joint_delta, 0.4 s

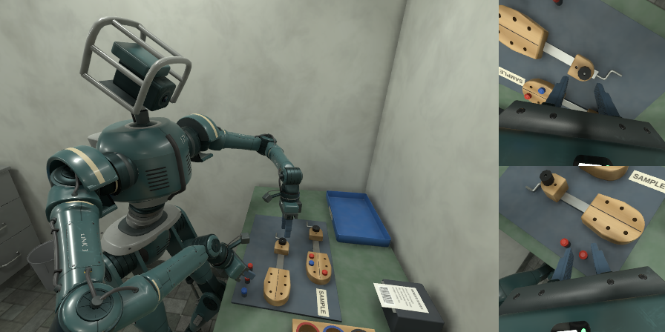R joints 70 33 -107 119 -146 44 45, 368 23 58, 29 55 -78, 88 -47 0, 34. L joints 62 57 -74 111 -102 80 -98, 421 223 100, 2 -16 -99, -50 85 -15, 50. Torso joints 406. Base. Camera 645 -484 678, -43 81 -40, 88 47 0

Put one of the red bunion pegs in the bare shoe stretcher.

R499501501499501500498500 L475537529510517447628500 B500500500
